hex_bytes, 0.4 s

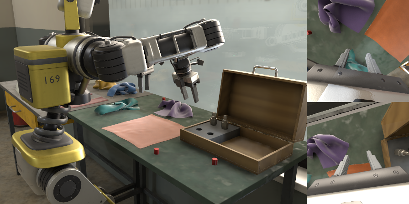R 156 334 1201, 28 94 21, 61 0 -79, 53. L -48 329 1355, -1 100 0, -46 0 -89, 50. Base. Camera 1207, 0 28 96, 100 1 0

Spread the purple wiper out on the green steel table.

8BE6239257FD72F8088549CF7848E57F17F4AF1938800800800
